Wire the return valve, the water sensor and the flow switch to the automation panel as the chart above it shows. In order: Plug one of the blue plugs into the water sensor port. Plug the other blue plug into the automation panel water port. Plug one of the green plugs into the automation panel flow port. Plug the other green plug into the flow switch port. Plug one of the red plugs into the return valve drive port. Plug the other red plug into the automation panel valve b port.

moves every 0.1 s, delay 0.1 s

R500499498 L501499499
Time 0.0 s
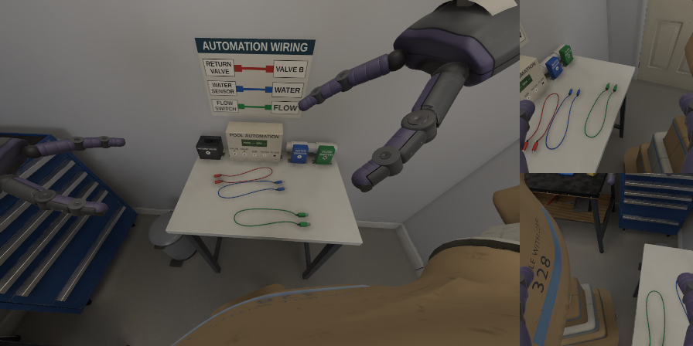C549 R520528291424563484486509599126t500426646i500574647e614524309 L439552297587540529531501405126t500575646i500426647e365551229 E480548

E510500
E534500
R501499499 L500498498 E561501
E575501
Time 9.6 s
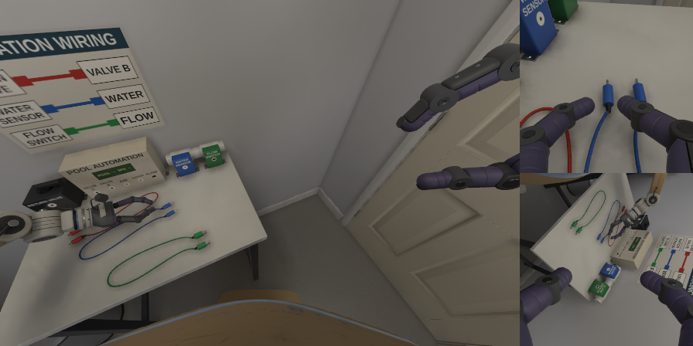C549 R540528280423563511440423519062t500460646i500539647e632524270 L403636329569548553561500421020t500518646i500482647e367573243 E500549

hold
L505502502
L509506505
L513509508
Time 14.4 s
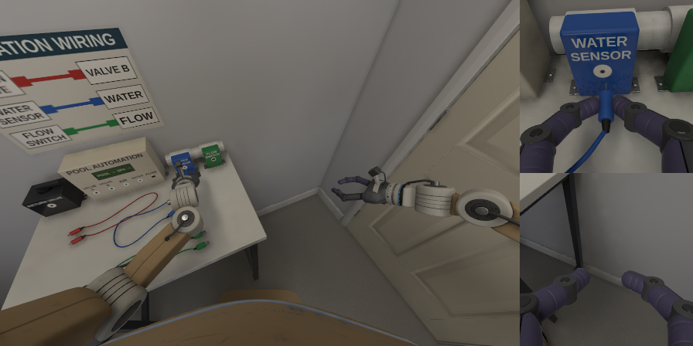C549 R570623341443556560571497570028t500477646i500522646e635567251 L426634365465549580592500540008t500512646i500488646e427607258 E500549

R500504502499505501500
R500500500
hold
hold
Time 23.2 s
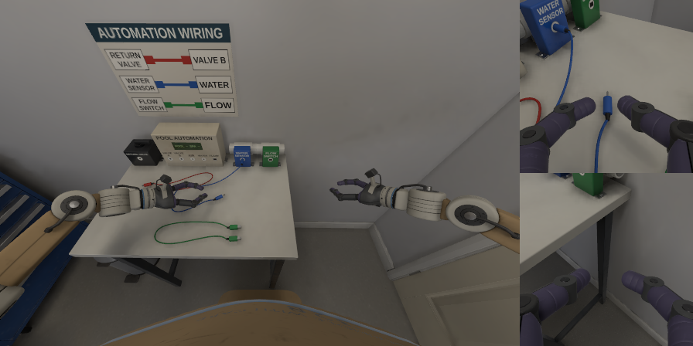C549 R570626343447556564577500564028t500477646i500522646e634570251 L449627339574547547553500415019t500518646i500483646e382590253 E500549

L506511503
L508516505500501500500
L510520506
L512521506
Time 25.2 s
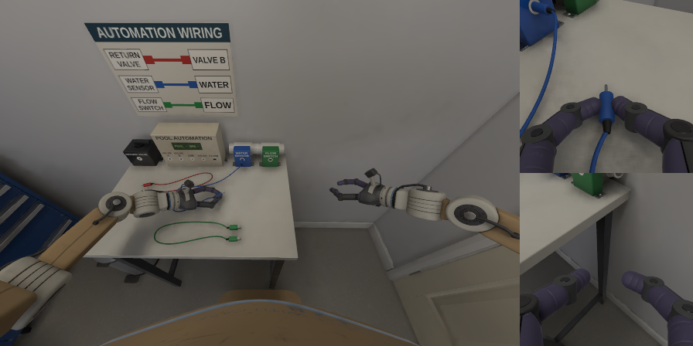C549 R570626343447556564577500564028t500477646i500522646e634569251 L460639346573548549555500417007t500512645i500489646e393596259 E500549

L495471507501483500500t500489496i500517493
L489476511501482500500t500488495i500519491
L483484514501481499500
L480491516501481499500t500488495i500518492
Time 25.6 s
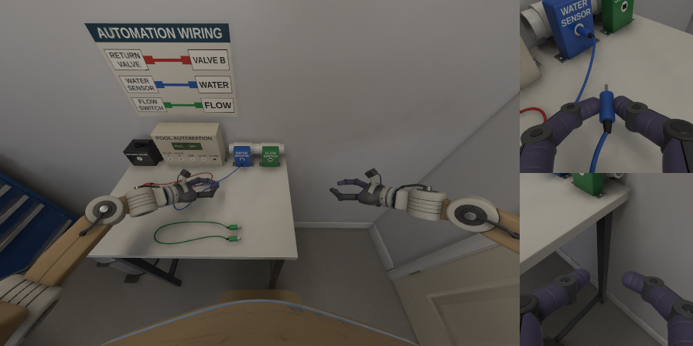C549 R570626343447556564577500564028t500477646i500522646e634569251 L456629350560547564573500431008t500513646i500489646e393598254 E500549

L479497517500482500500t500486494i500521490
L478500518500481500500t500483492i500525487
L479502518501481500500t500480490i500528484
L480504518501481500500t500478489i500531482e516508500
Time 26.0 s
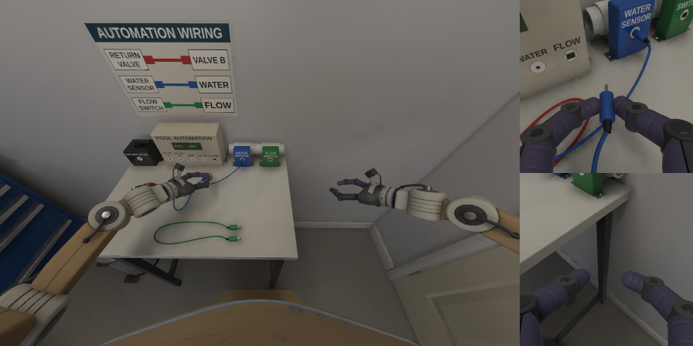C549 R570626343447556564577500564028t500477646i500522646e634570251 L447629358541547578589500454007t500513646i500489646e396601251 E500549

L482507520500481501500t500476487i500534479e519508504
L486508521500481501500t500475486i500536477e525508508
L490509523501481500500e530508512
L495508523501483500500e531505517
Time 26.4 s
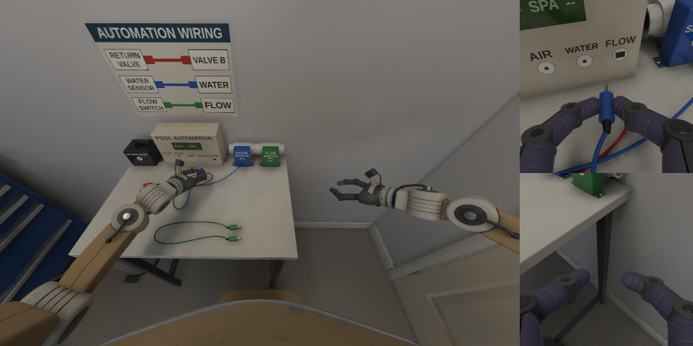C549 R570626343447556564577500564028t500477646i500522646e634570251 L439633369515547587599499483007t500512645i500489646e407605254 E500549

L498506521500487501500
L499503518500492501500
L500500510
hold
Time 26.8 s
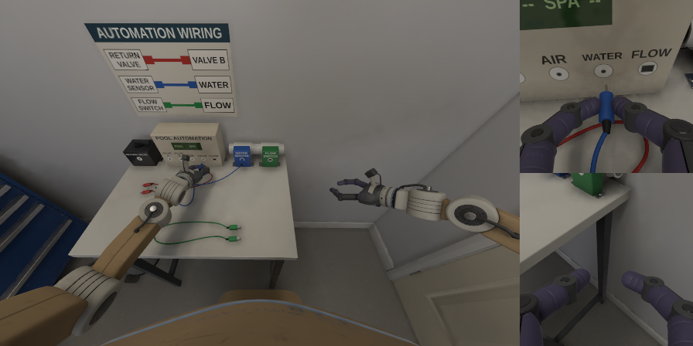C549 R570626343447556564577500564028t500477646i500522646e634569251 L438635376504547588600500495007t500512645i500489646e414605259 E500549

Lt500481490i500529483
Lt500487495i500521490
Lt500490496i500518492
hold
L498499499500499500500t500488495
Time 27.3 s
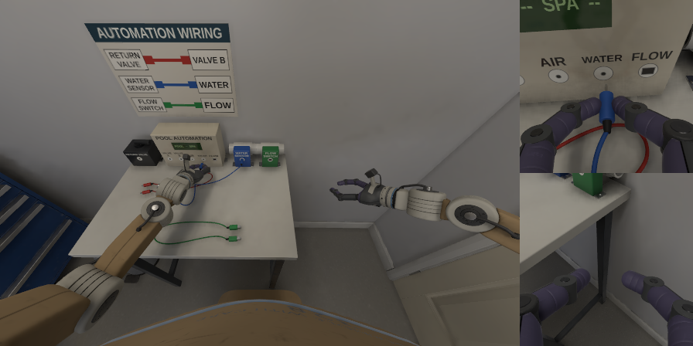C549 R570626343447556564577500564028t500477646i500522646e634569251 L438635377504547588600500496008t500513646i500489646e415605260 E500549

hold
hold
hold
L499499503499499500500
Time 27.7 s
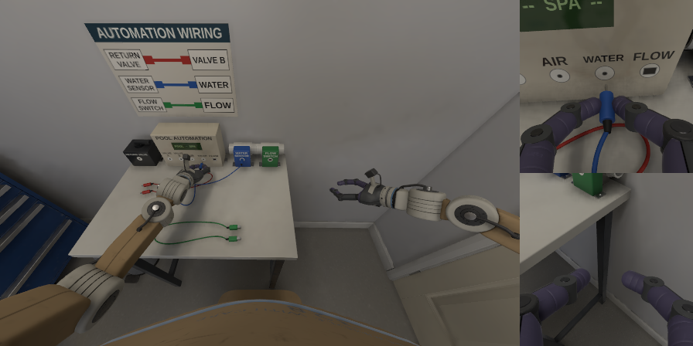C549 R570626343447556564577500564028t500477646i500522646e634569251 L437635377503547588600500497008t500513646i500489646e415605260 E500549

L499498507
L499498507499499500500
L499498505
L499499503
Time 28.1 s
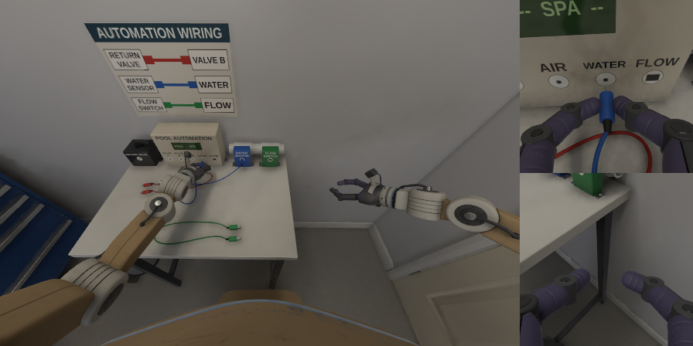C549 R570626343447556564577500564028t500477646i500522646e634569251 L437635380502548587600500498008t500513646i500489646e417604263 E500549

L499498503
L499498503
L499498504
L500499506
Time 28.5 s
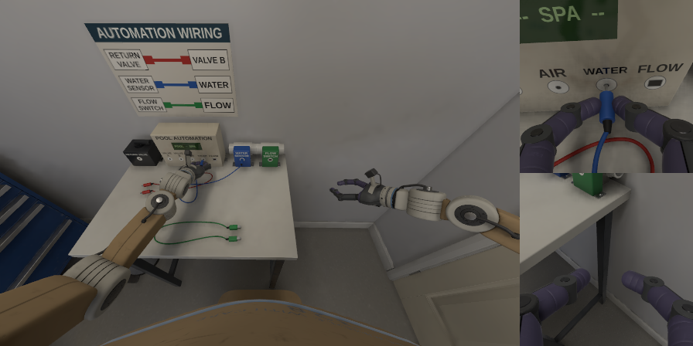C549 R570626343447556564577500564028t500477646i500522646e634569251 L437635381502548587600500498008t500513646i500489646e417603264 E500549

L499499508
L499499509t500486493i500521489
L499499508t500483492i500525487
L499499508t500481491i500528485
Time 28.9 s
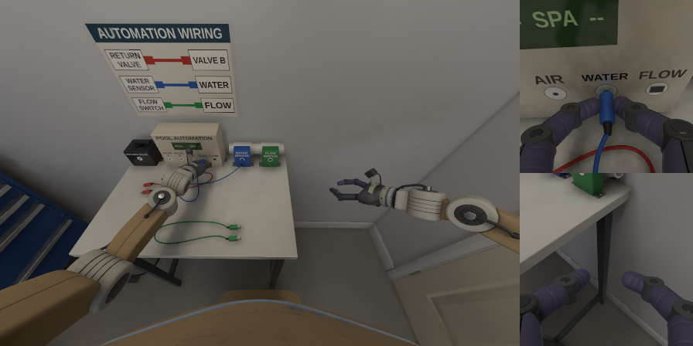C549 R570626343447556564577500564028t500477646i500522646e634570252 L438635384502549587600500498007t500512645i500489646e418602267 E500549

L499499508t500479489i500531482
Lt500476487i500534479
Lt500475486i500535478
L499498500t500476487
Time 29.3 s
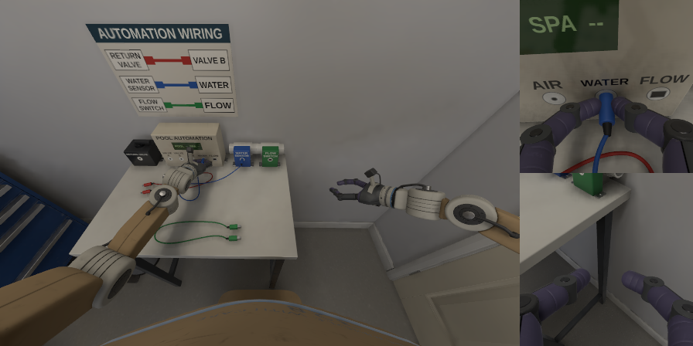C549 R570626343447556564577500564028t500477646i500522646e634570252 L438635386502549587600500498006t500512645i500489645e419601269 E500549

L499498497
L499498496
L499498495
L499498495t500481490i500529484
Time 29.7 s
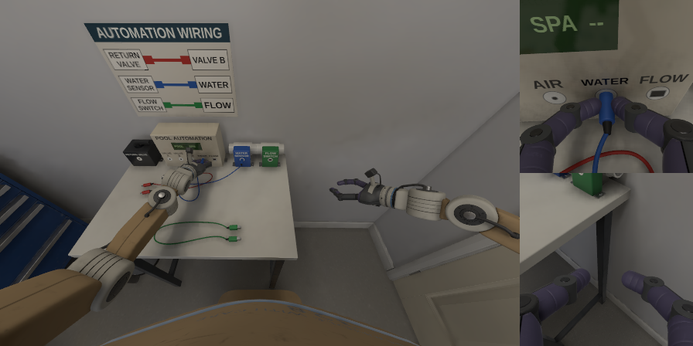C549 R570626343447556564577500564028t500477646i500522646e634570251 L438635384502549587600500498006t500512645i500489645e419602267 E500549

Lt500480490
Lt500478489i500533481
Lt500475486i500536477
R498498498t500501500 L499499496t500481490i500528484
R490499495500497500500t500506498i500494498 L499499498t500493497i500510496
R481499492500493500500t500504500i500496501 L499499500t500501500i500499500
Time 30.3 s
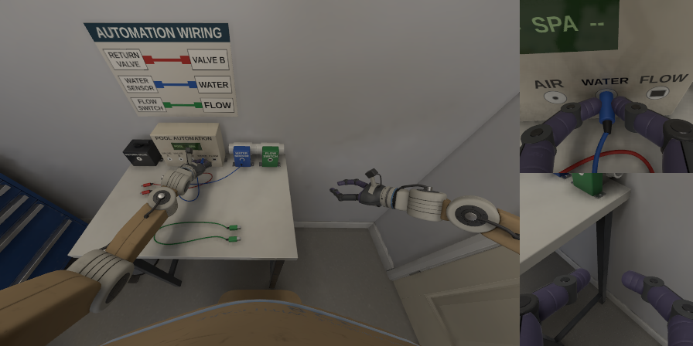C549 R570626342447556563577500564027t500478646i500522646e634570251 L437635384502548588600500498007t500512645i500489646e419602266 E500549

R469500488500489500500t500506498i500491498 Lt500503500i500497500
R460500486500487499500t500500501i500500501 L499497498501500500500t500505500i500495500
R454500484500485499500 L499491493
R451500483500483500500 L498483486500501500500t500502500e489503491
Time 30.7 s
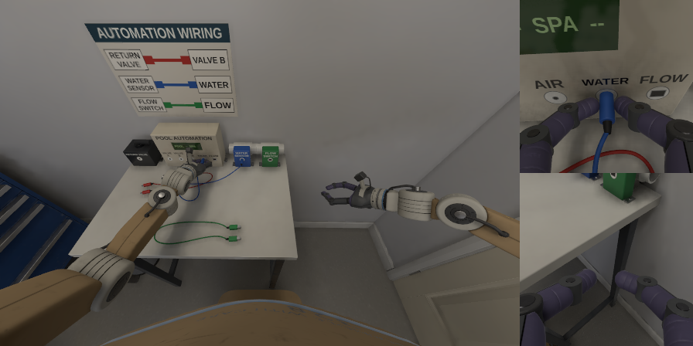C549 R556626337437556554565500576016t500483645i500516646e630574256 L438634384502548588600500498015t500517646i500485646e418603266 E500549

R450500482499483500500 L496479475499504500500t500501500i500498500e480504483
R452500482499483499500 L495479467499509500500t500501500i500498500e475504476
R451500481500483499500 L493484465499513500500e471501475
R450500482500483500500 L492491467498517500500t500504500i500496500
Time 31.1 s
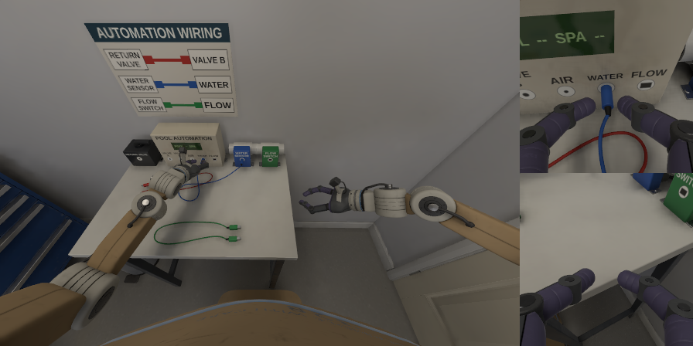C549 R537627330427557538547500588020t500481646i500518646e624578262 L437627375507549587600500492019t500518646i500482646e411604259 E500549

R451500483500483500500 L491496469497519500500
R452501483499483499500 L491499469497519500500
R452503483499483499500 L491501468497520500500
R452505484500484500500e464503528 L492501468497520501500
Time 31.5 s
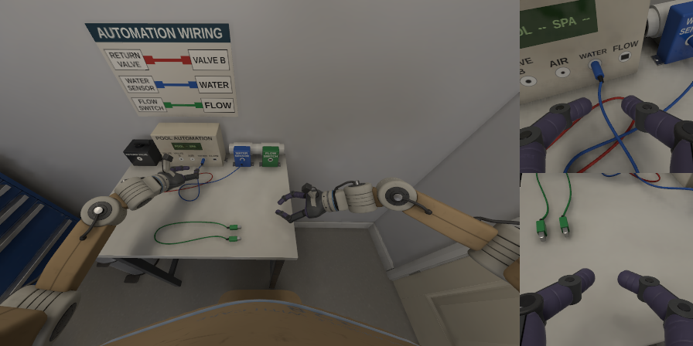C549 R513628322420557516520500598020t500481646i500518646e609583276 L434625360531552580593501464027t500522646i500479646e395600249 E500549

R455508485500485500500 L492501469497519501500
R460511487500486499500 L493501471497517501500
R470512491500489499500 L494500478498514500500
R481512494500492500500 L496500484499510500500
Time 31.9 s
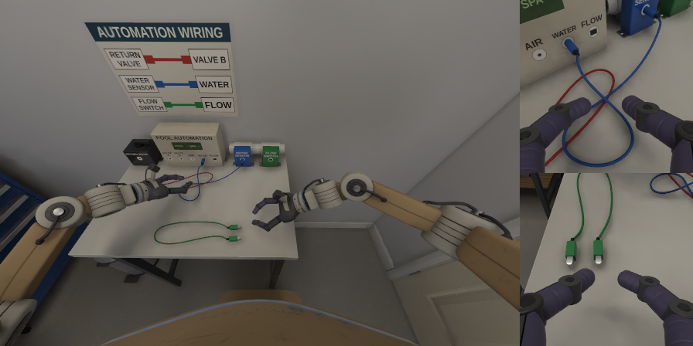C549 R494633316418558498497500600020t500481646i500518646e594584285 L431626347548555568581501441027t500522646i500478646e385594246 E500549

R491507497501495500500 L499499490499506500500
hold
L501498499
hold
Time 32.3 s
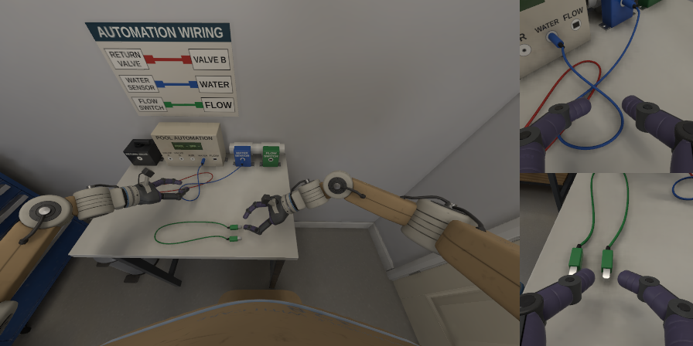C549 R491636315419558493491500600020t500481646i500518646e590584286 L431626344553556564577500436027t500522646i500478646e383593246 E500549

hold
hold
R502499499 L502498499
hold
L502498498
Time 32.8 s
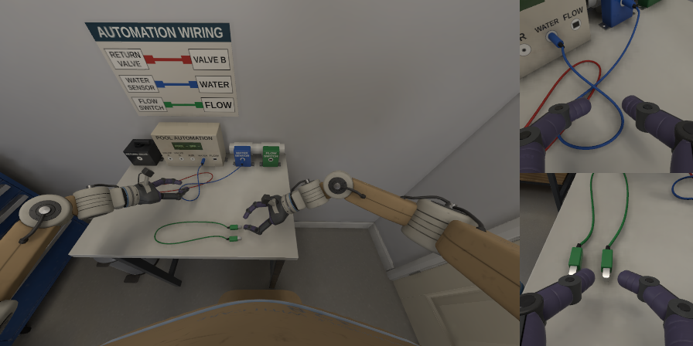C549 R491636315419558493491500600020t500481646i500518646e591584286 L431626344554556564576500436027t500522646i500478646e383593246 E500549

R501499500
hold
hold
R496502498500501500500
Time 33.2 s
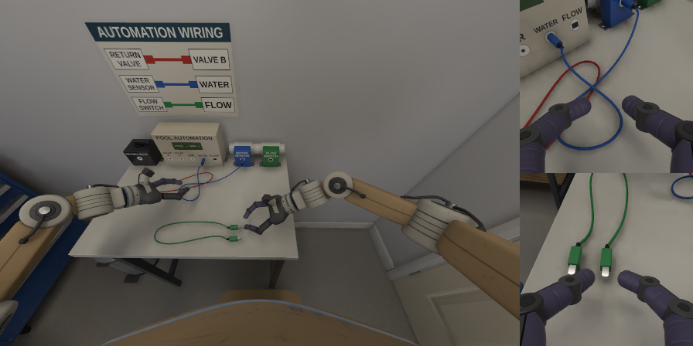C549 R491636315419558493491500600020t500481646i500518646e590584286 L431626344554556564576500436027t500522646i500478646e383593246 E500549

R490505498499502500500
R485509497499502500500
R484512497500502500500
R485513498501502500500
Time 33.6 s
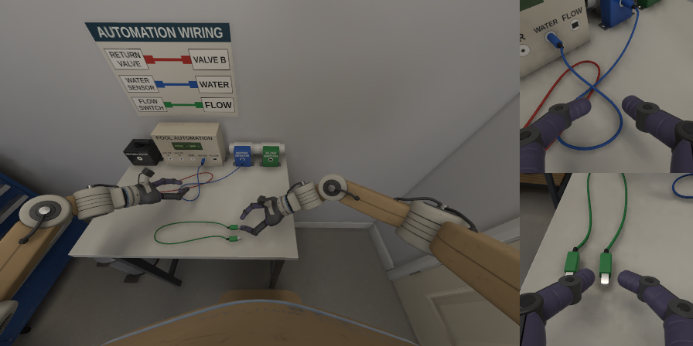C549 R487639315419558494493501600020t500481646i500518646e587585286 L431626344554556564576500436027t500522646i500478646e383593246 E500549

R489512498
R494510499500501500500
R497507499t500505500i500495500
R499504499
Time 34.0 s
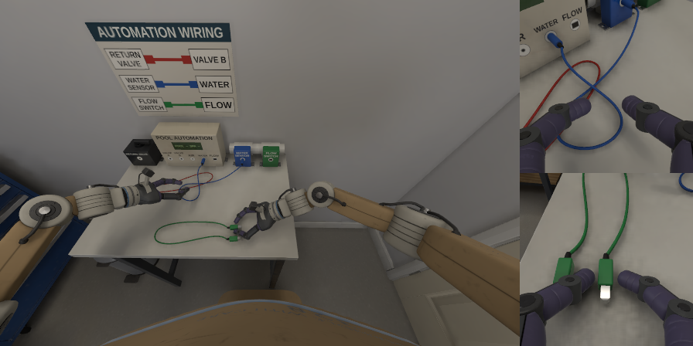C549 R481645315419558496495501600020t500482646i500518646e580588285 L431626344553556564576500436027t500522646i500478646e383593246 E500549

Rt500505500
R502501499t500506500i500495500
Rt500503500i500499500
Rt500510496i500486494
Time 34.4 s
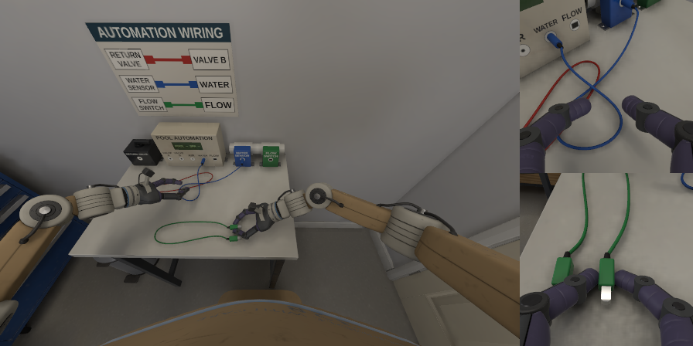C549 R481645314418558496495501600011t500486647i500514647e580588285 L431626344554556564576500436027t500522646i500478646e383593246 E500549

Rt500519490i500472485
R502500500t500526485i500463477
R505490499501500500500i500465478
R509479499502500501500t500525486i500464478
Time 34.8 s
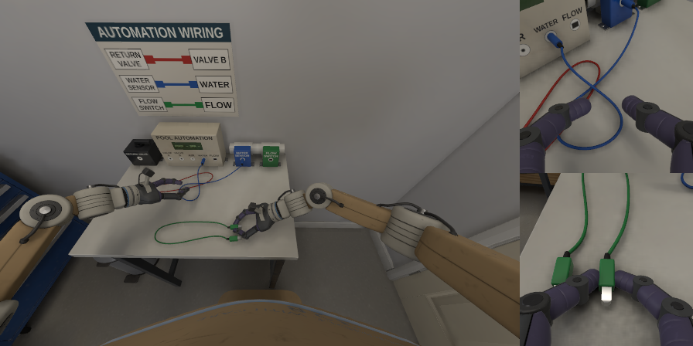C549 R482644314418558496495500600007t500488645i500512646e582588285 L431626344554556564576500436027t500522646i500478646e384593246 E500549

R510475498507498504500t500519490i500470484
R511476499513496506500t500515493i500477489
R510479499516496507500t500517492i500473486
R510481499517496508500t500515493i500477489
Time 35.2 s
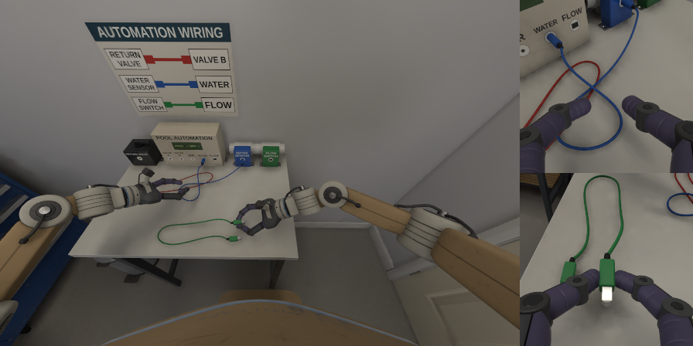C549 R485635314415553501492487599008t500488646i500512646e588588284 L431626344554556564576500436027t500522646i500478646e383593246 E500549

R510482500517496508500t500518491i500473486e520498492
R511482500518497507500t500515493i500477489 L503498499
R511483501518497507500t500514494i500478490 L509496497500503500500
R512484501518498506500t500515493i500477489 L517494495500506500500
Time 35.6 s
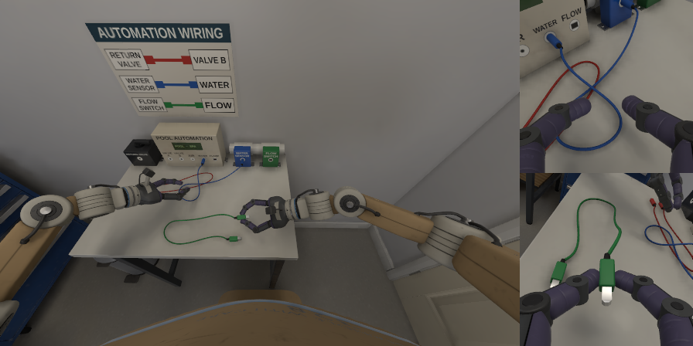C549 R489628315410543509490461591008t500488646i500512646e597588280 L431626344554556563576500435027t500522646i500478646e384593246 E500549

R513484503519499506500t500518491i500473486 L528491492500510501500
R513486504519499505500t500515493i500476489 L536488490500513501500
R514489506518499505500t500518491i500473486 L541487489500515500500
R514492508518500504500t500512494i500481491 L545486489500516500500
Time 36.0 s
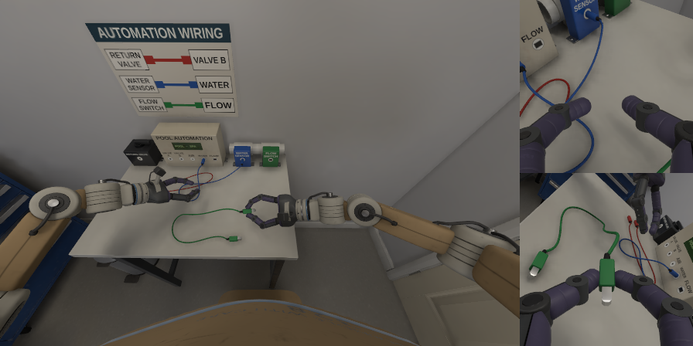C549 R494622317407533517492436577008t500488646i500512646e605588275 L444622340563556554565501424027t500522646i500478646e385592251 E500549

R514495510519501504500t500511495i500482492 L547486489499517500500
R514498511519501503500 L546487488499517501500
R514501512519502503500t500512495 L546489489500517501500
R513502511520502502500 L547489490500517500500e518492533
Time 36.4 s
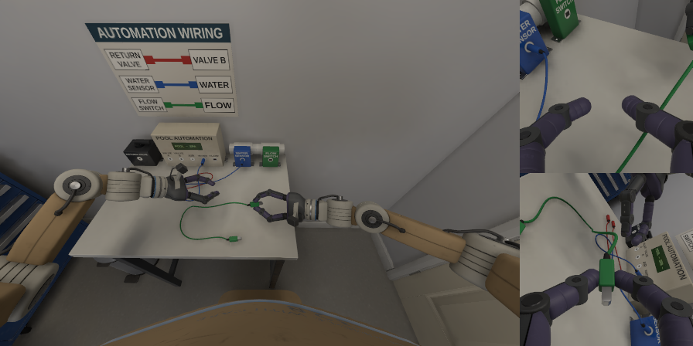C549 R500620322406522526496417556008t500487646i500512646e608589270 L464618335573557537544501410027t500522646i500478646e390592262 E500549

R512503511519503502500 L544492491499516500500e516488532
R511504511519503501500 L540495493499515500500e519489530
R511503512519503501500 L532499496500512500500e517491524
R510503512519504500500 L523501499500508500500e512491518
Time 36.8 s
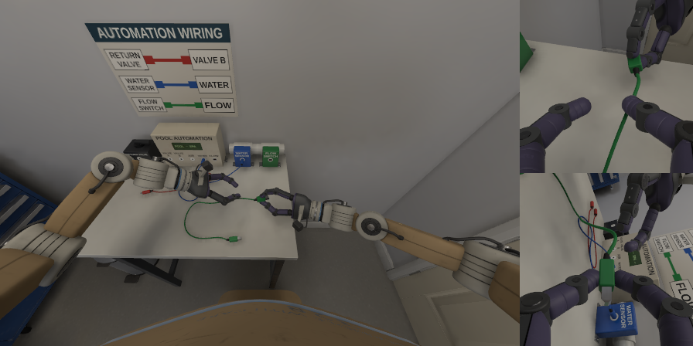C549 R506622329407510535500404527008t500487646i500512646e608591267 L484616332580557517521500402027t500522646i500478646e399587277 E500549

R506502512518505500500 L512501499500504500500e506493511
R501501511516504500500 L503499499
R494500506512503500500
R488498502507503500500
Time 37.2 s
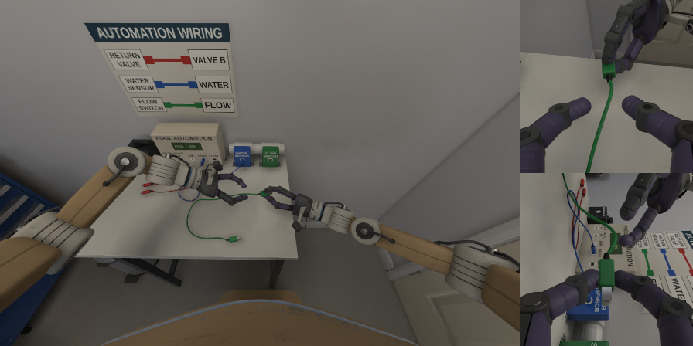C549 R507623333409502541500400505008t500487646i500512646e606593266 L487616332581557514517500402027t500522646i500478646e400586279 E500549

R491498500503502500500
R497498499
hold
hold
L507502500500501500500
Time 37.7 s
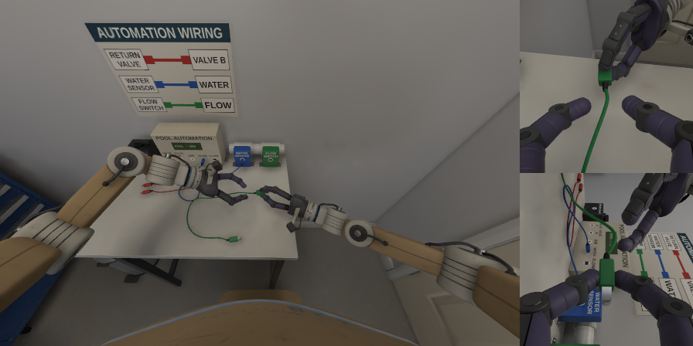C549 R504623334410500543500400501008t500487646i500512646e603595266 L487616332581557514517500402027t500522646i500478646e400586279 E500549

L514506502499502500500
L519508504499502499500
L521509504499502499500
L519507503
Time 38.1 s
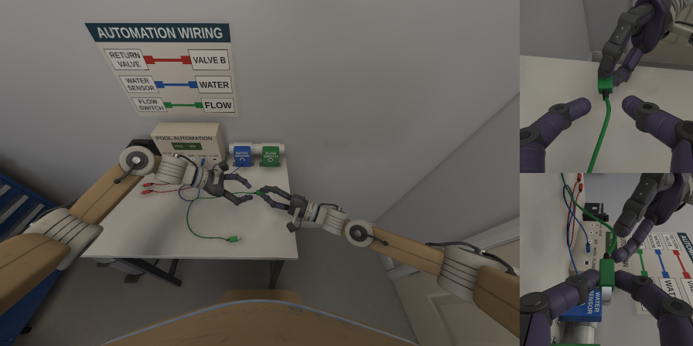C549 R504623334410500543500400501008t500487646i500512646e603595266 L493620333582557511515498401027t500522646i500478646e407586283 E500549

L515505501500501500500t500496500i500504500
L509502500
L504499500t500496500i500504500
R500498499 L501498499t500496500i500504500
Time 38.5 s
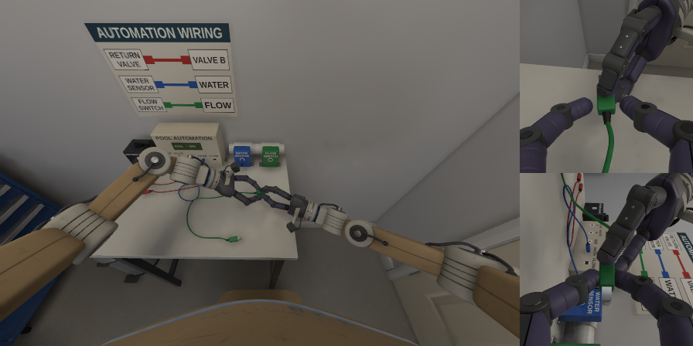C549 R504623334410500543500400501008t500487646i500512646e603595266 L499622334582557510513498401022t500519646i500481646e411586284 E500549

R500497499t500509496i500486494 Lt500496500i500504500
Rt500503499i500495498 L500497499t500496500i500504500
R500497499t500499500i500501500 L500497499t500496500i500504500
Rt500497500i500503500 L500497499t500499500i500501500
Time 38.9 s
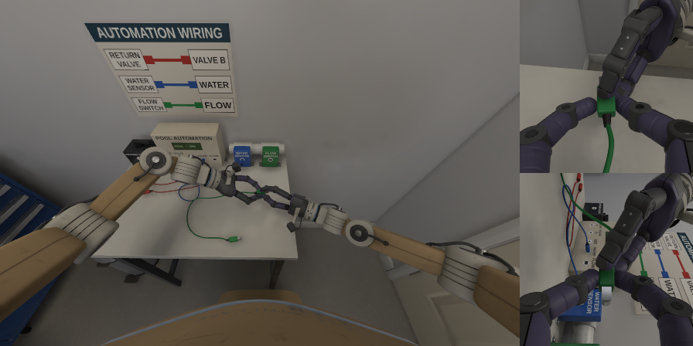C549 R504622334410500543500400501010t500487646i500513646e603595266 L499621334582557510513498401014t500515646i500485647e411586284 E500549

R501497498t500495500i500505500 L500497499t500491496i500515494
R508497494t500491500i500509500 Lt500482491i500529485
R519498490t500493500i500507500 L499498499t500475486i500536477
R533499486498500500500t500496500i500504500 L495499501500497500500t500476487i500535478
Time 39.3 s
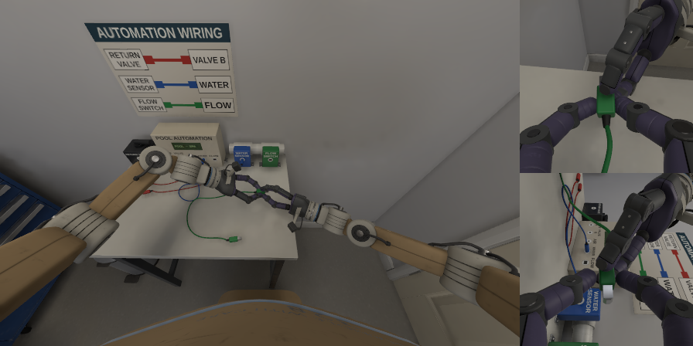C549 R507621332410500543500400501023t500479646i500520647e607594264 L499621334582557510513498401010t500513645i500487646e411586284 E500549

R542500484495501500500e531486484 L491501504500493500500t500476487i500535478
R540499489490503501500e528485485 L485502507501488500500
R533499495485504502500e522487488 L480503509501485500500
R526499499483505503500e516489491 L476504511500483500500
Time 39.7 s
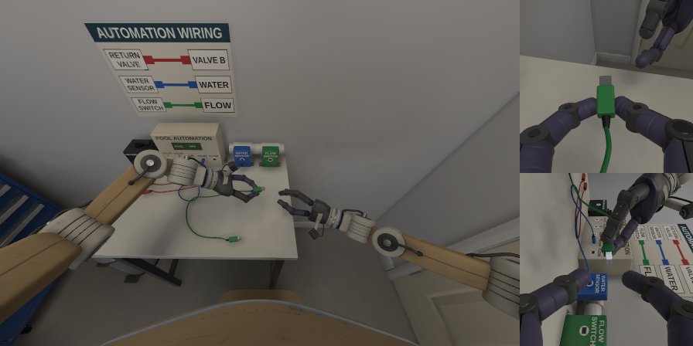C549 R521622328411504545500400509028t500477646i500522647e617589259 L495622337580557518523498403009t500513645i500487646e408588281 E500549

R521500501482506503500 L475504513500482500500
R519500503482507503500 L475503513501482500500
R519499504483507503500 L476504512501482500500
R519499505483507503500 L476504513500481500500
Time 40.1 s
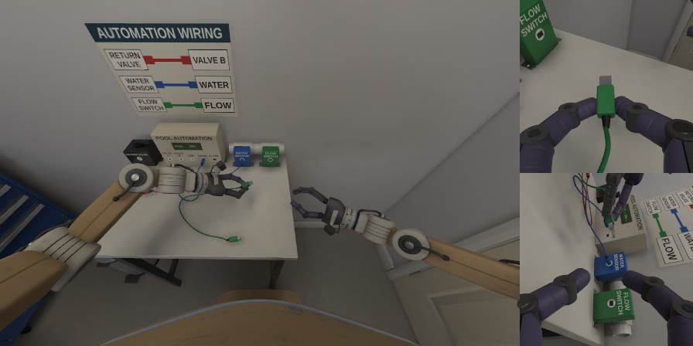C549 R533623329415514551508408538028t500477646i500522647e624583254 L484624344572557541550499413009t500513645i500487646e401593271 E500549

R518500505483508503500 L476503513500481501500
R517499505483508504500 L477503513501482501500
R518500505483508504500 L476504513501481500500
R517499506484508504500 L476504513501482500500
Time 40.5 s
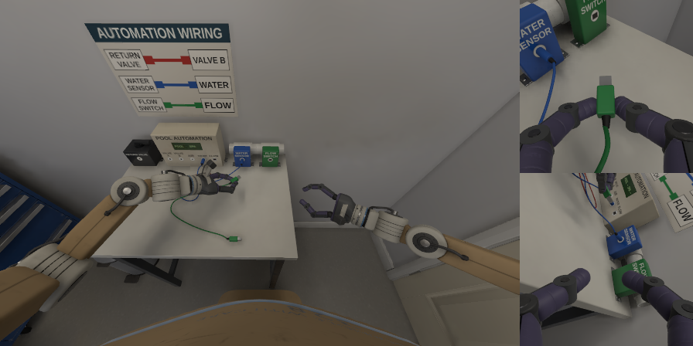C549 R541623332420524556518421559028t500477646i500522647e628580252 L473626351557557559572499430009t500513645i500487646e400597265 E500549

R517499506484509504500 L477504513501482500500
R517499506484510505500 L477504513500481500500
R517500505485510505500 L477504514500481501500
R517499506485510505500 L478504515501482501500e507505498
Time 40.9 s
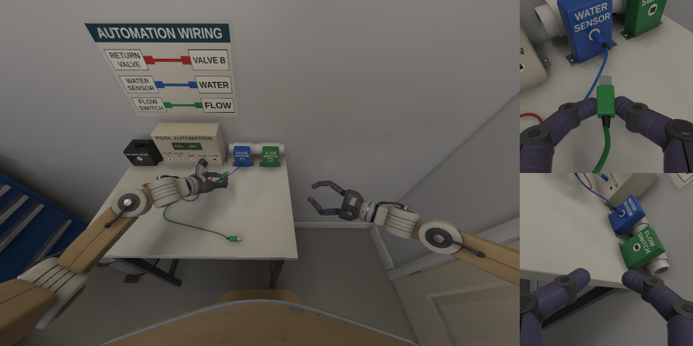C549 R549624335426532560532439573028t500477646i500522647e631576251 L462628357540557572588499452009t500513645i500487646e402600260 E500549

R517500507484510505500 L479506516501482501500e508504500
R517499507485510505500 L481507518501481500500e513504504
R516499506486511505500 L484507519500481500500
R517499506485511505500 L489508520500482501500
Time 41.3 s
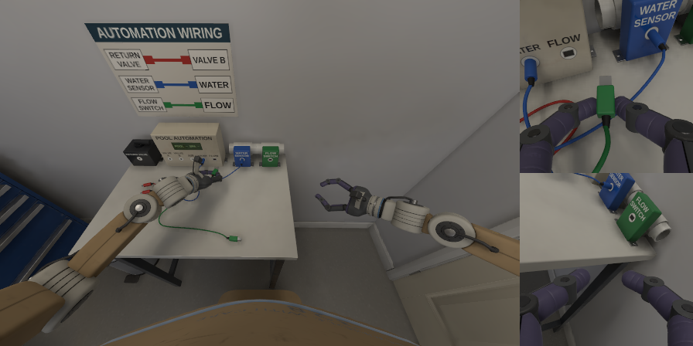C549 R556624338432540562546457578028t500477646i500522647e632574251 L454631364522557579597499474009t500513645i500487646e405601261 E500549

R517500506485511505500 L494507521501484501500
R516500506486512505500 L497505520501489501500
R515499506487512505500 L499502517501493501500
R515499506488512505500 L500499510
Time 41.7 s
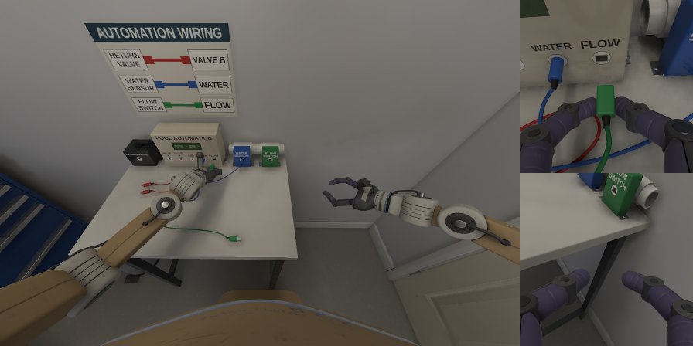C549 R563625341439548563562479576028t500477646i500522647e633571251 L450635373503558582600500496009t500513645i500487646e413601267 E500549

R514499506488511505500
R511499504490509504500
R507498502493507503500
R504498501
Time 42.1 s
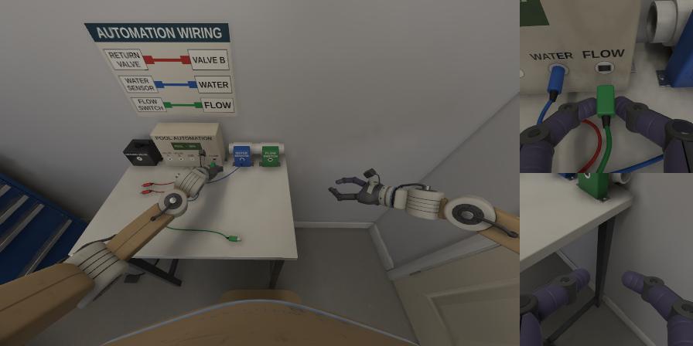C549 R570625344445555563574497567028t500477646i500522647e634570252 L450635376501557582600500499009t500513645i500487646e415600269 E500549

hold
R499499499
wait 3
R498498499 L498499499
R497498499
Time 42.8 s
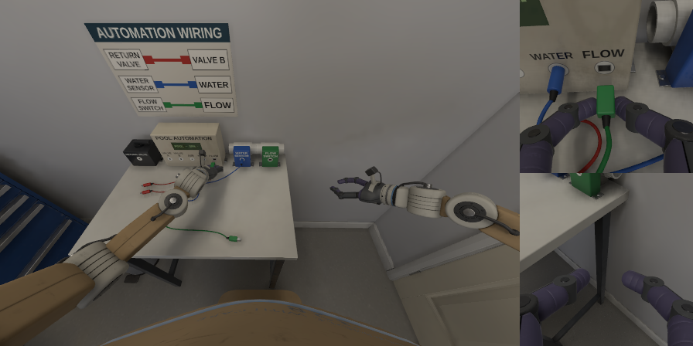C549 R571626344447556563576499565028t500477646i500522647e634569252 L450635376501557582600500499009t500513645i500487646e415600269 E500549

L498499499
hold
hold
L499498501497499500500
